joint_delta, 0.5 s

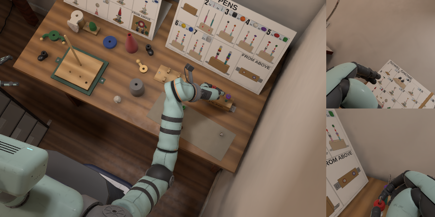R joints 41 13 -5 83 7 -109 145, 633 -307 115, 61 -1 -79, -1 -100 0, 6, tips 15 25 90, 15 51 92, 6 37 56. L joints -35 32 13 137 53 -3 72, 350 329 210, 72 -69 -1, -69 -72 -9, 81, tips 13 10 103, 18 -89 104, 3 -89 105. Torso joints 247. Base. Camera 141 -353 1368, 26 13 -96, 44 -90 -1

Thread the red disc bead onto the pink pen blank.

R496500496493496511503497t500501500i500498500m500500500 B500500500
